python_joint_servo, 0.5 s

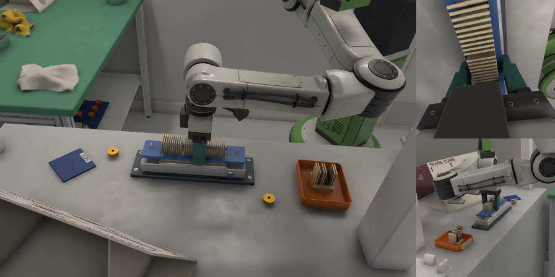R joints -75 77 89 107 -78 -94 3, 725 147 64, 0 0 -100, -56 -83 0, 55. Torso joints 377. Base. Camera 1036 653 608, -42 -64 -65, -85 52 4
arm.servo_j([-1.314, 1.352, 1.560, 1.865, -1.365, -1.644, 0.057])
arm.gripper.move(0.055)
torso.move(0.377)
base.move(0.000, 0.000, 0.000)

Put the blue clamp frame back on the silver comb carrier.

arm.servo_j([-1.313, 1.351, 1.560, 1.867, -1.364, -1.644, 0.054])
arm.gripper.move(0.072)
